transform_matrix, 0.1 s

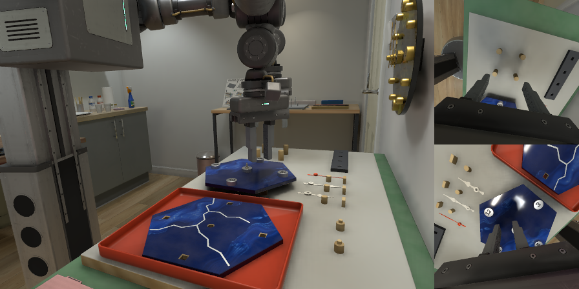R 491 -121 83, 0 0 -100, -88 -48 0, 25. L 520 87 118, 0 0 -100, 96 -29 0, 70. Base. Camera 489 -671 234, -15 96 -22, 99 15 -5
right matrix: 0.483 -0.875 0.001 0.491 -0.875 -0.483 0.001 -0.121 -0.001 -0.001 -1.000 0.083; gripper: 0.025
left matrix: 0.292 0.956 0.004 0.520 0.956 -0.292 0.001 0.087 0.002 0.003 -1.000 0.118; gripper: 0.070
base: 0.000 0.000 0.000

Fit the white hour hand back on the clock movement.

right matrix: 0.748 -0.664 0.009 0.532 -0.664 -0.748 0.001 -0.142 0.006 -0.007 -1.000 0.085
left matrix: 0.292 0.956 0.004 0.521 0.956 -0.292 0.001 0.087 0.002 0.004 -1.000 0.119
